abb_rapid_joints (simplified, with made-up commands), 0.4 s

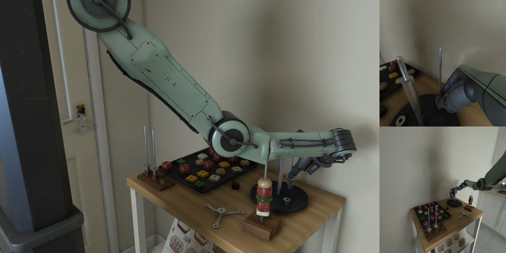R joints 30 36 50 48 -81 -40, 683 -138 77, -15 53 -84, 96 27 0, 0, tips 22 46 149, 22 66 150, 8 54 76, -14 52 67. Torso joints 791. Base. Camera -253 -614 584, 65 69 -32, 73 -69 -1
MoveAbsJ [30.5,35.9,50.3,48.1,-81.4,-40.1], v10, fine, tool0;
g_MoveTo 0.0;
Set_thumb [21.7,46.4,148.6];
Set_index [21.9,65.9,150.0];
Set_middle [8.3,53.9,76.1];
Set_ring [-14.1,52.1,67.2];
Set_torso [790.8];
Set_base [0.0,0.0,0.0];

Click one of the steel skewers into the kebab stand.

MoveAbsJ [30.4,35.8,50.2,48.1,-81.3,-40.2], v10, fine, tool0;
g_MoveTo 5.3;
Set_thumb [20.8,36.8,148.4];
Set_index [20.9,74.7,150.3];
Set_middle [8.3,54.4,78.6];
Set_ring [-14.1,51.1,70.2];
Set_base [0.1,0.0,0.0];
